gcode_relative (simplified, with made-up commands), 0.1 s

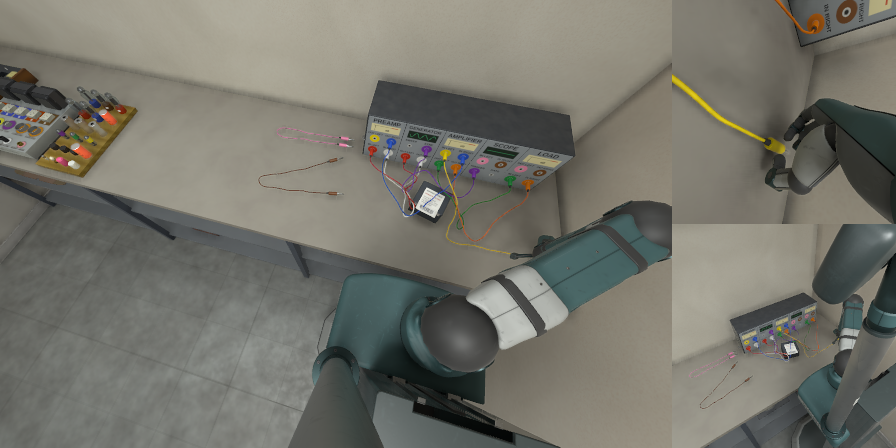R 462 -470 862, -12 -50 -86, 97 -24 0, 14, tips 17 27 106, 17 68 108, 6 44 75. Base. Camera -2 189 1756, 40 11 -91, 26 -96 0

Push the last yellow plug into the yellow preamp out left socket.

G91 G1 X-0.2 Y-0.1 Z-3.1 A0.0 B0.0 C0.0 S14.2
